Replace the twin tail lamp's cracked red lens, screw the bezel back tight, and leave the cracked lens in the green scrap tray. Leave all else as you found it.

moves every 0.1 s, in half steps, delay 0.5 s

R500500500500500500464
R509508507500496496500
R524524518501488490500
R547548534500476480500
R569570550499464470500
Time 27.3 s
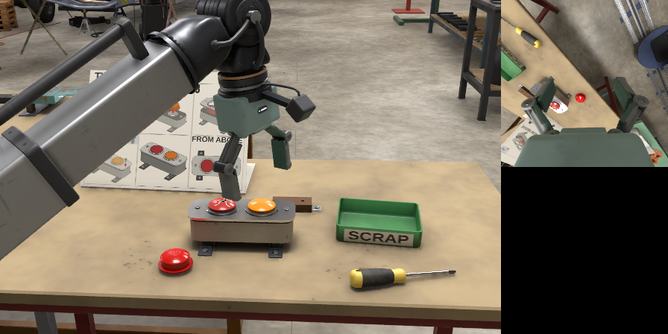C523 R501581427512599500434508425096e477535414

R586586562496456462500
R597594569494452456500
R601598573491452453500
R601600573489452451500
R600600575485454451500
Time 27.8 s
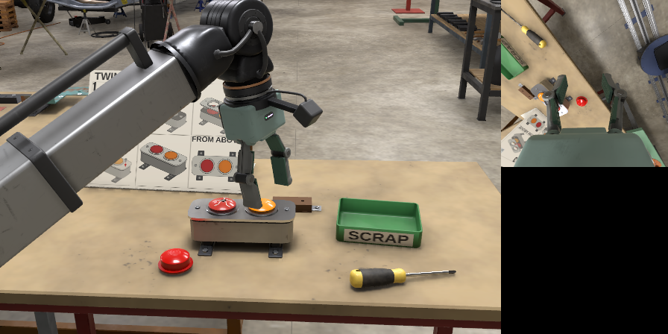C523 R507587432521598502443513419060e478541416

R599600573483454449500
R601598573479456450500
R599598573477458450500
R593592570477462452500
R582586562480468458500
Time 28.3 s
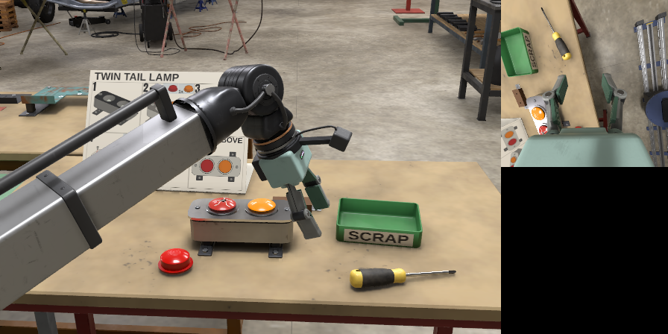C523 R527606446548587507478520404060e482563426

R561572546483476467500
R539558530490486479500
R520538516495492488500
R509520505
hold
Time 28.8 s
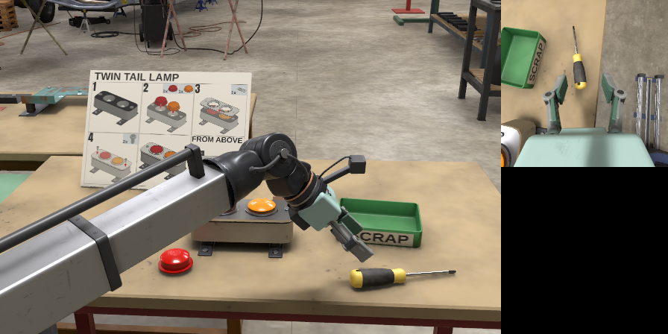C523 R547626460572569512511506401060e488589437

hold
hold
hold
hold
R500520502
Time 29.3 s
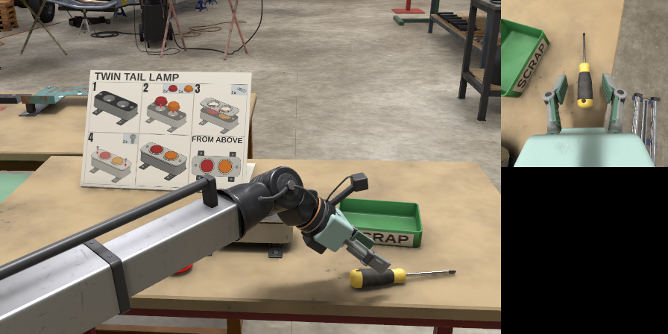C523 R552633464577562514518500402060e490599439

R500538502500502500500
R500554502
R500552502
R500544500
R500534500
R500520500
hold
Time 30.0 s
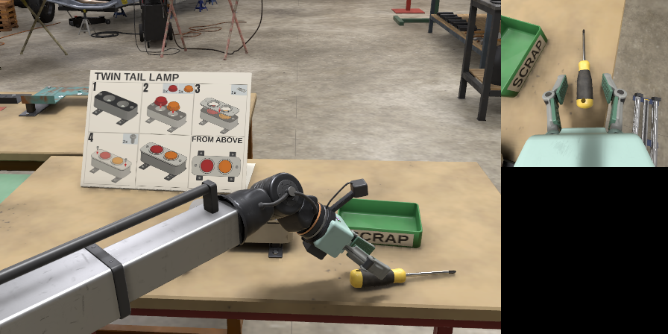C523 R552638464577562514517500401060e490603440

hold
R500502500500500500460
R500500500500500500460
R500500500500500500460
R500500500500500500460
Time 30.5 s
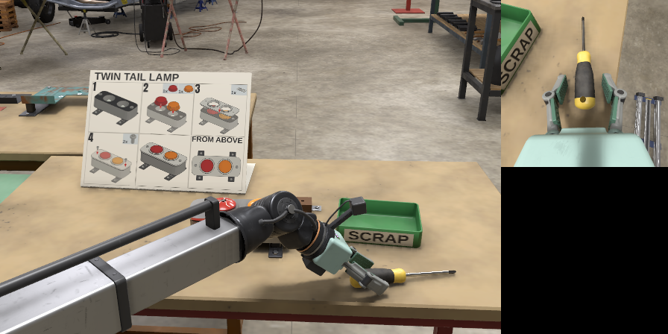C523 R552645464577562513517500401060e490609440

R500502500500500500490
R500502500500500500490
R500502500500500500490
hold
hold
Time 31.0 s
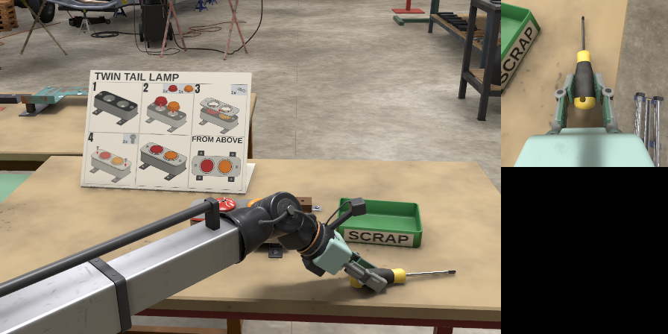C523 R552645464577562513517500401032e490609440

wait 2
R496478502502502502500
R488452505508506503500
R460426520531526509500
R427412535558546517500
R400408552578564523500
R387404559587574528500
R383406559589578530500
R383406559589582532500
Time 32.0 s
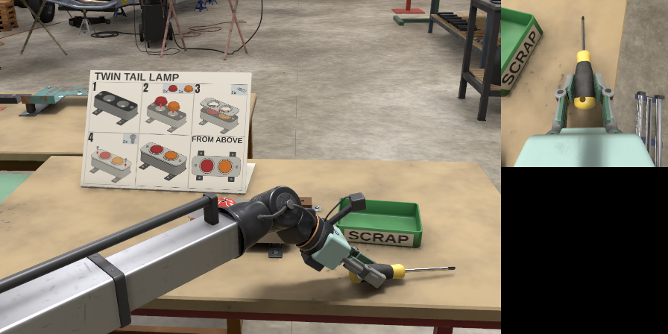C523 R550639465577563513513505401032e488604440

R381406560589584530500
R383406559587586532500
R383406559585586532500
R383406561585588532500
R381406562583590532500
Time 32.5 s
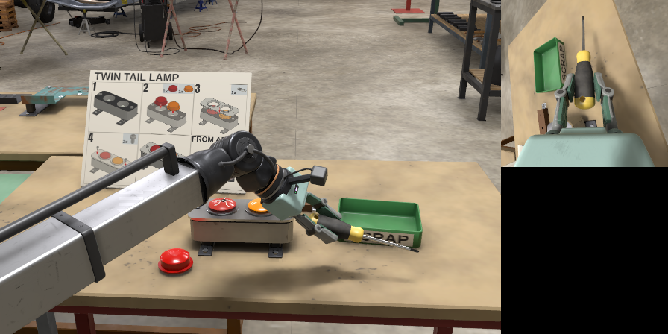C523 R529620476571568515461556427032e472585449

R381406560581592532500
R381406560579592533500
R383406559577594533500
R381408562575596533500
R385418559571594533500
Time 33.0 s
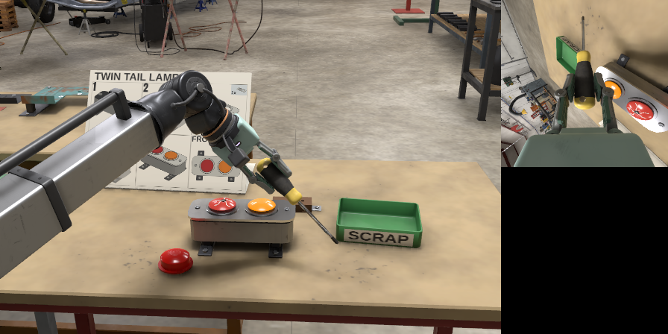C523 R505601488565574516424565503032e454565459

R398458552563584530500
R419504540551568525500
R448538527532544517500
R473546515
R490532505506508503500
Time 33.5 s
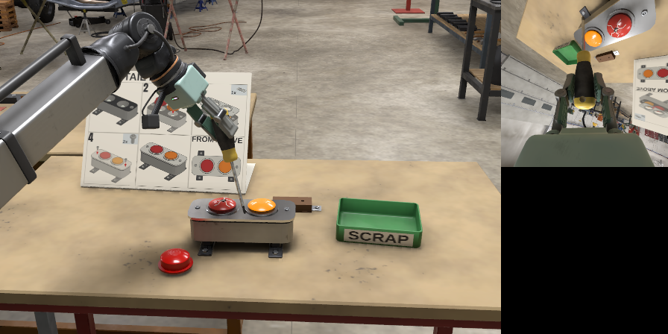C523 R481582501558579517442526577032e437546470

hold
hold
hold
R500500500
hold
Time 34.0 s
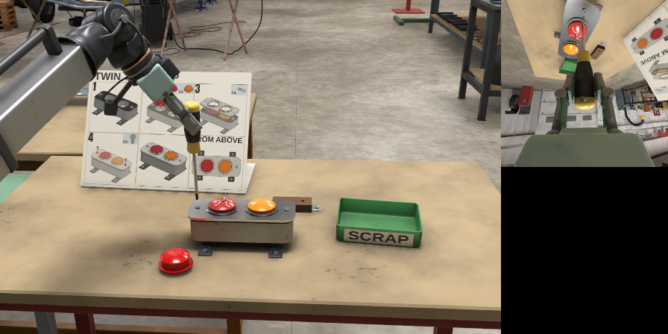C523 R470586506554582518468501595032e429548475

hold
R502506502500500500507
R504514504498500502500
R504520504
R502520502
R500512500497500508500
R500508500494500519500
R502508500489500533500
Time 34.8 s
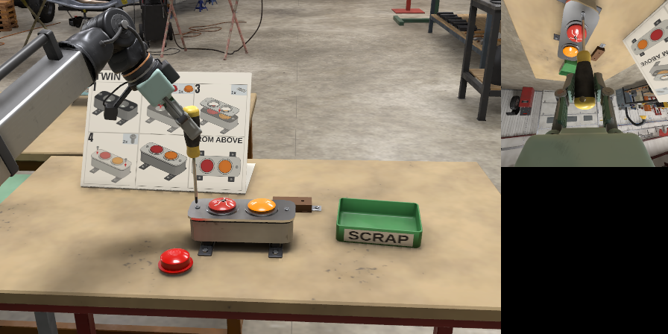C523 R470587506554582518468500595032e429549475

R502508500486500542500
R502508500482500548500
R502508500481500550500
R500508502481500550500
R502508500480500548500
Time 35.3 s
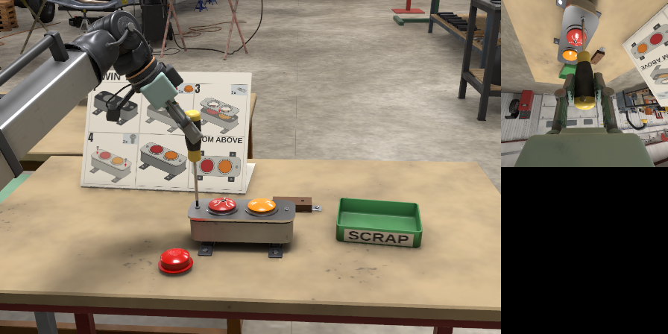C523 R470589507548586516468500595033e433548476

R502508500484500544500
R502508500485500538500
R500508500490500525500
R500506500493500515490
hold
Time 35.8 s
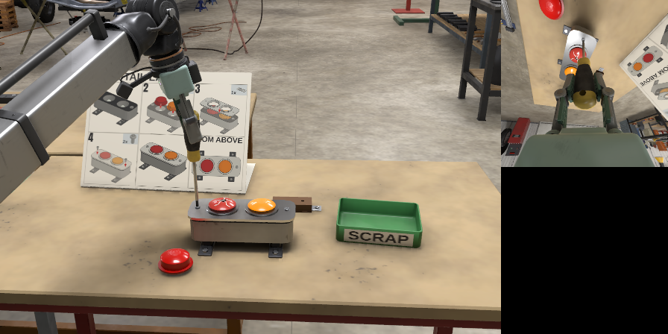C523 R471589507517598506468499595033e449542483

R500506498498500502500
hold
hold
hold
R500498502
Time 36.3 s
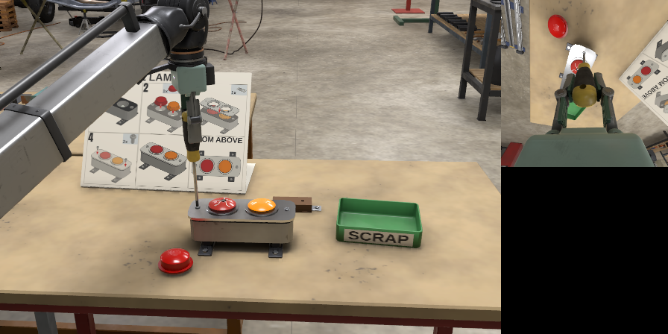C523 R471589507500600501468499595032e458541486

R502492504498508500500
R502490504498548500500
R502492502500596500500
R502496500500634500500
R502500500500652500500
R502500498500656500500
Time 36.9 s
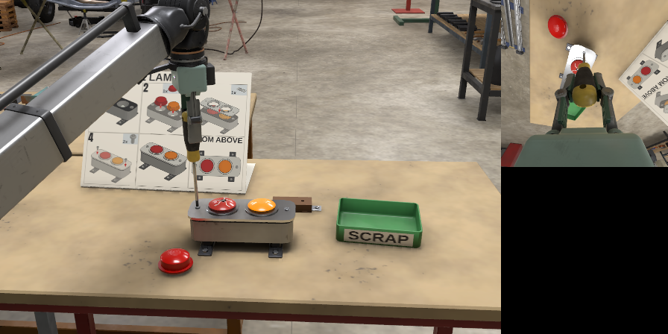C523 R471589507500600501468499595031e459541487

R502500498500658500500
R502498498502658500500
R502498498502658500500
R500498498502658500500
R500502498500650500500
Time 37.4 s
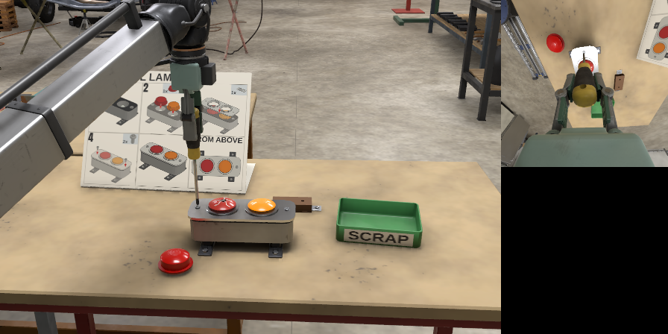C523 R471588507500600500540500592031e459540487

R500508498500608500500
R500516498500552500500
R500514500500476500500
R500508502500416500500
R500506502498376500500
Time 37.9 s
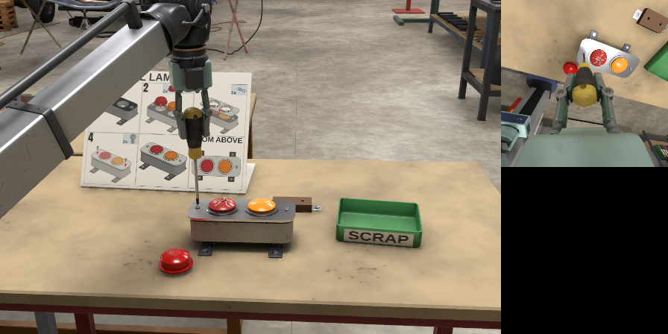C523 R472588507500600500600500506031e459540486

R500506502498358500500
R500506502500352500500
R500506502500352500500
R500506502498350500500
R498506502498350500500
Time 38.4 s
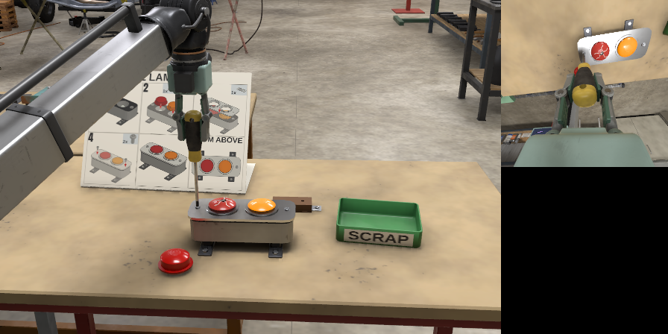C523 R471590507500600500600500497031e459541487

R498506502500350500500
R498506500500350500500
R498506500500350500500
R498506500500350498500
R498506500500350498500
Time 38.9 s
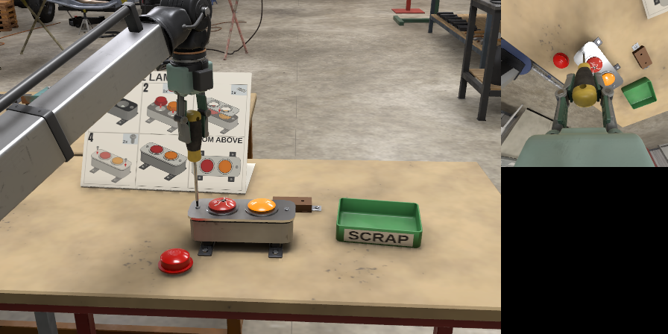C523 R471590507500600500555500583031e459541487

R498506500500350500500
R500506500500350500500
R500506500500350500500
R500506500500350500500
R500506500500350500500
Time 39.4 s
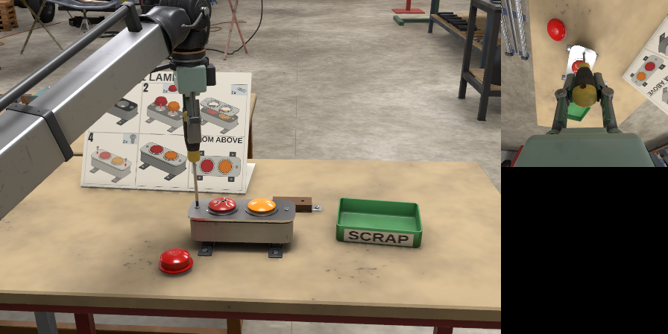C523 R471590507500600500457500590031e459541487

R500506500500350500500
R500506498500350500500
R500506498500350500500
R500506498500350500500
R502506500500350500500
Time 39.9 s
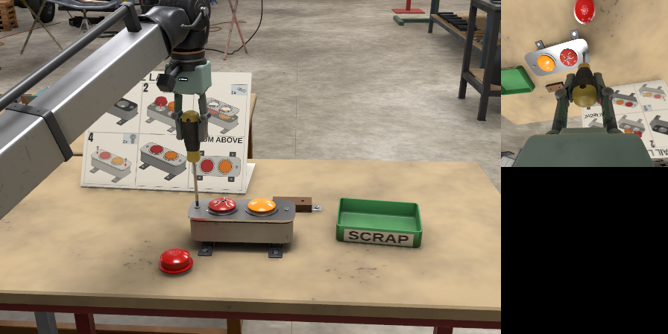C523 R471590507500600500400500509031e459541487

R502506500500350500500
R502506500500350500500
R502506500500350500500
R502506502500350500500
R502506502500358500500
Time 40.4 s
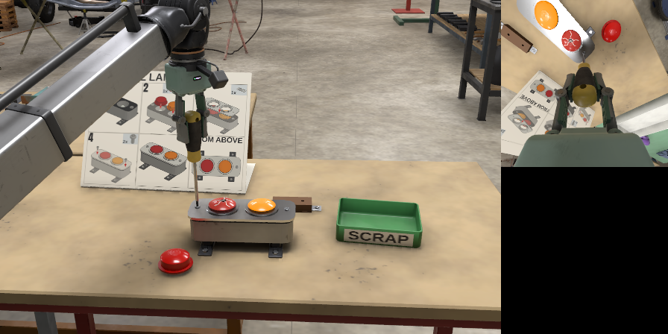C523 R471589506500600500442500419031e459541486

R502506502498396500500
hold
hold
R500506500500492500500
hold
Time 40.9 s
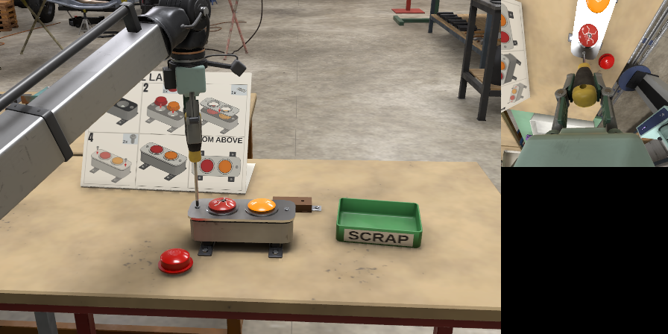C523 R471589506500600500540500408031e459541486

hold
hold
R500498500
R500490500500508500500
R500488500500548500500
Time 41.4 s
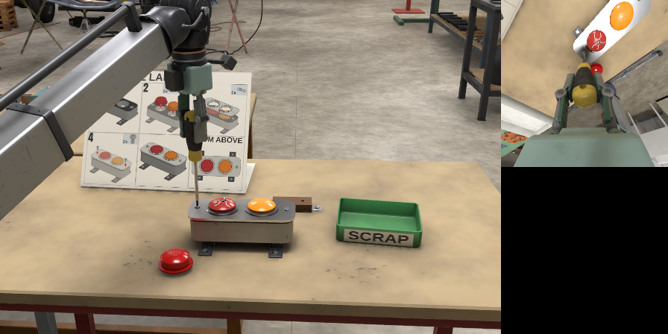C523 R471589506500600500569500428031e459541486

R500488498500596500500
R498496498500632500500
R498500500500648500500
R498500500500654500500
R498500500500656500500
R498500502500656500500
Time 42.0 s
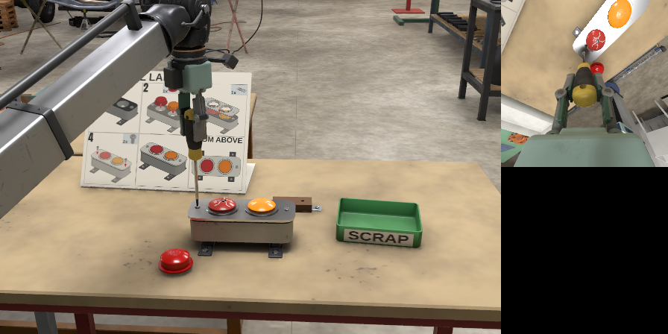C523 R471588506500600500553500415031e459540486

R496500502500656500500
R498498502500654500500
R498500502500654500500
R500500502500656500500
R500500502500656500500
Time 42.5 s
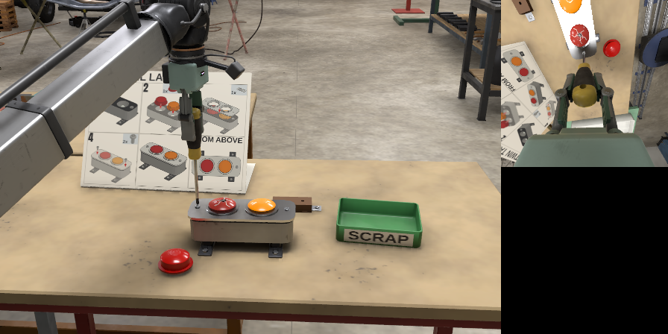C523 R471588506500600500451500413031e459540486

R500500502500656500500
R500498502502656500500
R500500502502656500500
R502500502502656500500
R502500502500656500500
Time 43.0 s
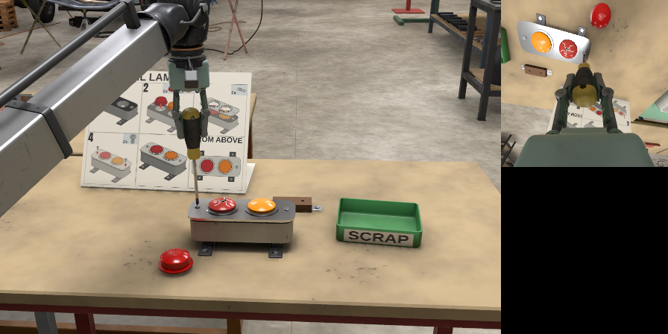C523 R471588507500600500400500502031e458540487

R502500502500656500500
R502498500500656500500
R502498500500656500500
R502498498500656500500
R502502498500648500500
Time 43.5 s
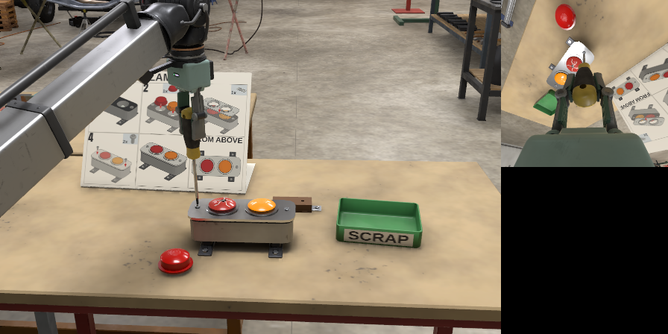C523 R471588507500600500456500590031e459540487

R502508500500608500500
R502514500502552500500
R500514500502474500500
R498508500500410500500
R498506500500368500500
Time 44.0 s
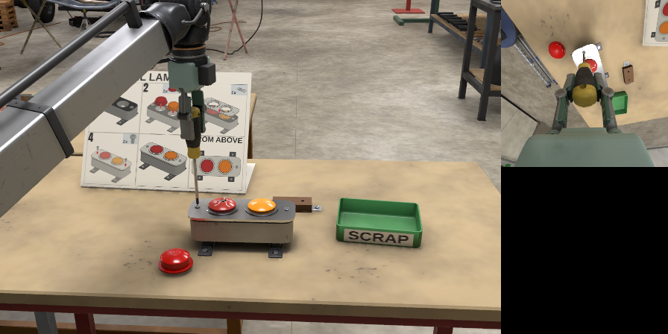C523 R471588507500600500559500581031e459539487

R498506502500350500500
R498506500500344500500
R498506500500344500500
R498506500500344500500
R498506500500342500500
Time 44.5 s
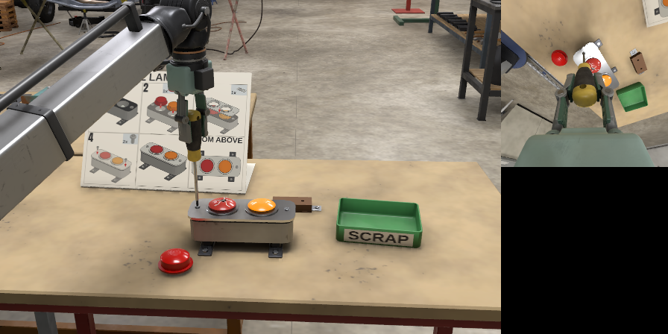C523 R471589507500600500548500588031e459541487

R498506500500342500500
R498506500500342498500
R498506498500342498500
R500506498500342500500
R502506498500342500500
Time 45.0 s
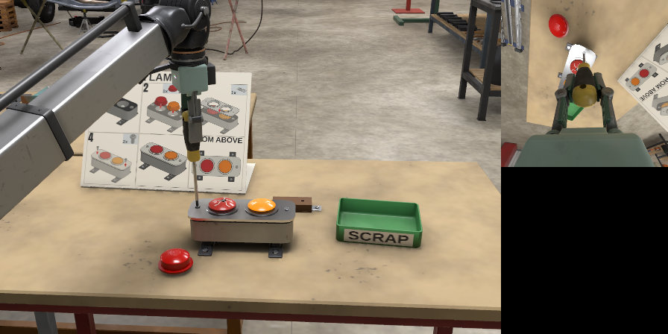C523 R471589507500600500445500584031e459541487

R502506500500342500500
R502506500500342500500
R502506500500342500500
R502506500500342500500
R502506500500342500500
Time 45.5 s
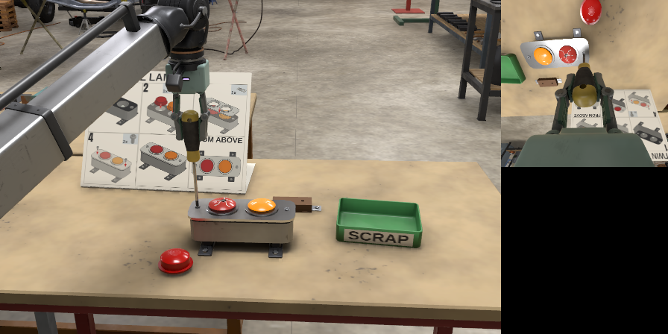C523 R471589507500600500401500490031e459541486

R502506500500342500500
R502506500500342500500
R502506500500344500500
R502506502500352500500
R502506502500392500500
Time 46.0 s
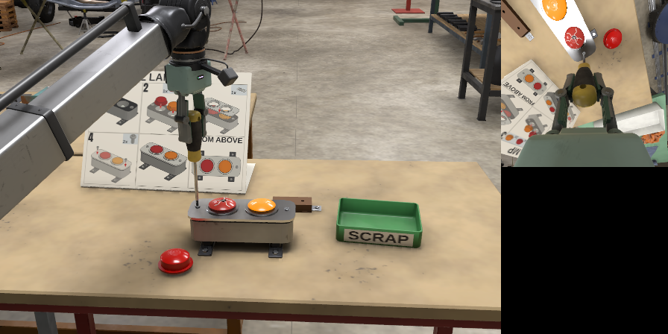C523 R471589506500600500464500407031e459541486

R502506500500438500500
R500506500500474500500
hold
hold
hold
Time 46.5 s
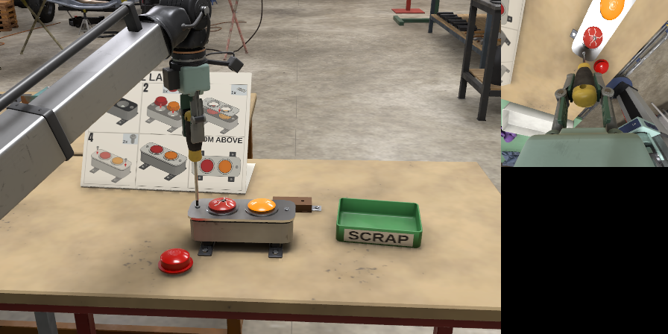C523 R471589506500600500561500420031e459541486

R500498500
R500490500500508500500
R500488500500548500500
R500490498500594500500
R498496498500632500500
R498500500500648500500
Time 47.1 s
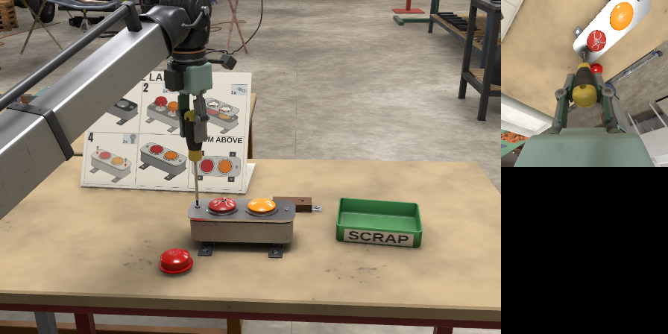C523 R471589506500600500569500428031e459541486

R498498500500654500500
R498498500500656500500
R498500500500656500500
R498500502500656500500
R498500502500656500500
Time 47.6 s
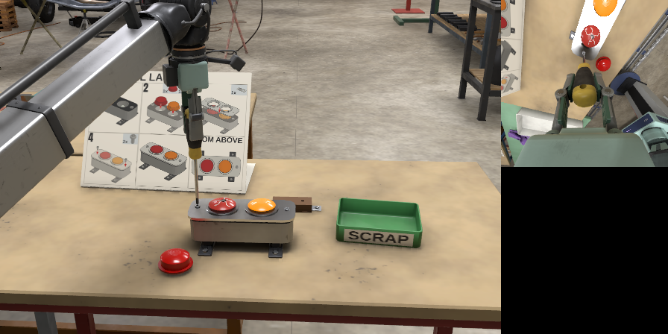C523 R471588506500600500515500401031e459539486

R498500502500656500500
R498500502500656500500
R498500502500654500500
R500500502500654500500
R500500502500656500500
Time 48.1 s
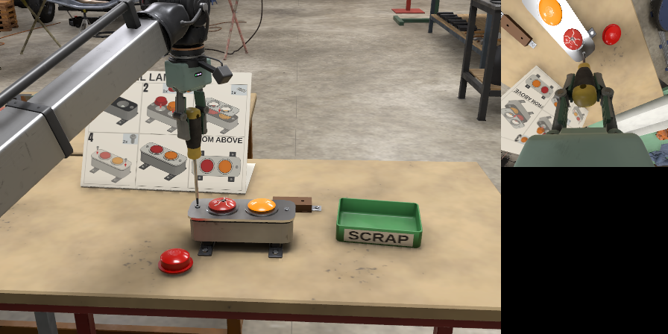C523 R471588507500600500419500441031e458539486

R500500502502656500500
R502500502502656500500
R502498502500656500500
R502498502500656500500
R502498502500656500500
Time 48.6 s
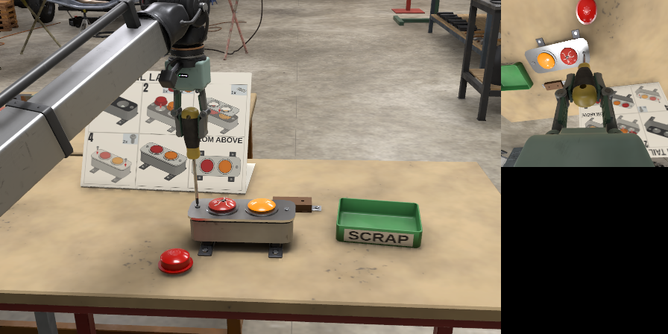C523 R471588507500600500410500544031e458539487

R502500500500656500500
R502500500500656500500
R502502498500648500500
R502508498500606500500
R502514498500552500500
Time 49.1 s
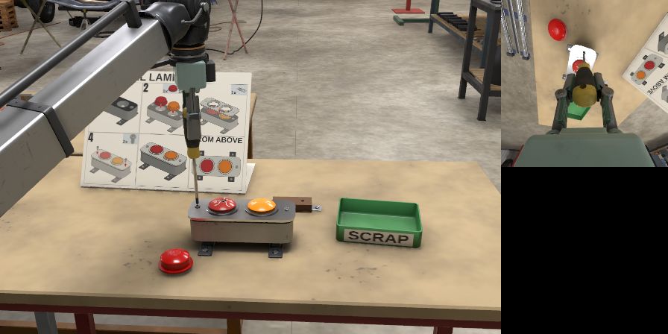C523 R471588507500600500498500600031e459539487

R500514500502474500500
R498508502500412500500
R498506502500368500500
R498506502500350500500
R498506500500344500500
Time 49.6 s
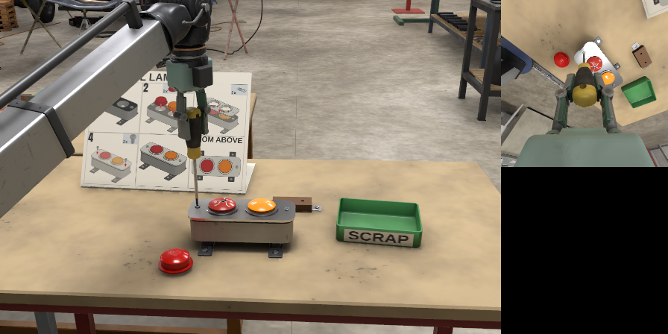C523 R471589507500600500576500565031e459540487

R498506500500342500500
R498506500500342500500
R498506500500342500500
R498506498500342500500
R498506498500342500500
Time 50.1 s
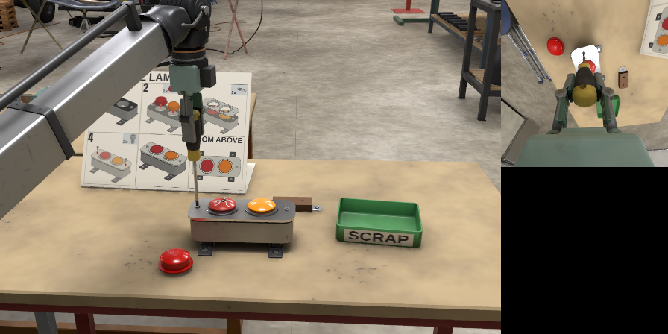C523 R471589507500600500507500600031e459541487

R498506498498342500500
R500506498498342500500
R500506498498342500500
R502506498500342500500
R502506498500342500500
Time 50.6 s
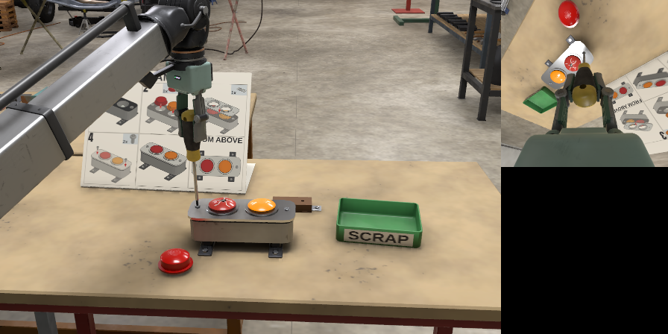C523 R471589507500600500415500552031e458541486

R502506498498342500500
R502506500498342500500
R502506500500342500500
R502506500500342500500
R502506500500342500500
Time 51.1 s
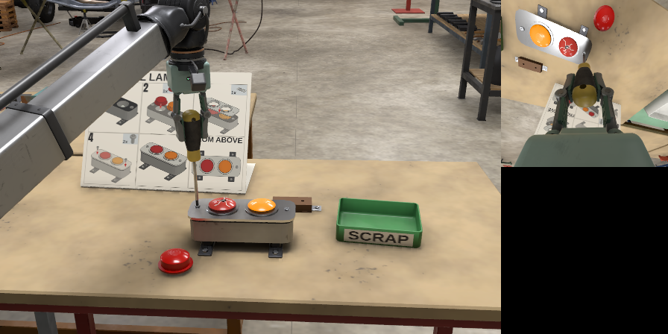C523 R471589506500600501414500448031e459541486

R502506502500342498500
R502506502500350500500
R502506502500392500500
R502506502500438500500
hold
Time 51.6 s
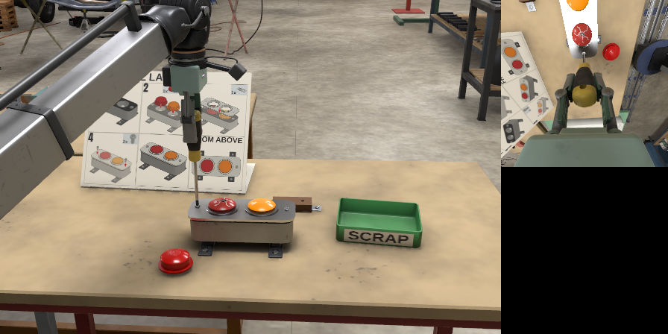C523 R471589506500600500506500400031e459541486

hold
hold
hold
R500498500
R500490500500506500500
